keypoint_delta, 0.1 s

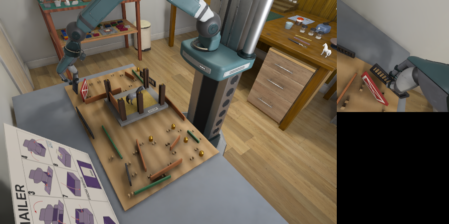R -407 572 750, 20 98 9, -92 22 -32, 0, tips 15 39 124, 23 54 125, 5 54 125. Base. Camera 653, 4 70 71, 100 -6 0

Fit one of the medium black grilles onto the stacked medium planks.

R539459483486504497494500499t503519492i498490496m500490495 B500500500
